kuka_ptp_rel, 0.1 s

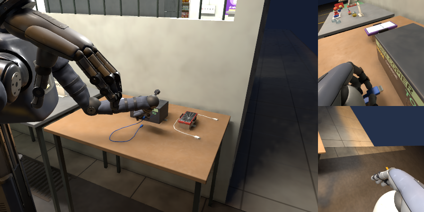R joints -11 80 73 119 96 -115 21, 306 -455 539, 0 0 -100, 100 0 0, 96, tips 15 -12 123, 21 106 124, 4 106 125, -13 107 122, -28 104 102. L joints 25 5 0 69 -38 -110 143, 506 399 50, 24 35 -91, 83 -56 0, 4, tips 19 -33 107, 18 -59 108, 6 -45 62, -10 -43 56, -22 -42 51. Torso joints 845. Base. Camera 377 -797 675, 17 90 -41, 98 -17 2

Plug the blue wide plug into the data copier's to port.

L: PTP_REL {A1 2.60, A2 -0.40, A3 0.03, A4 -4.29, A5 -0.07, A6 1.32, A7 1.11}
L: GRIP(0.0)
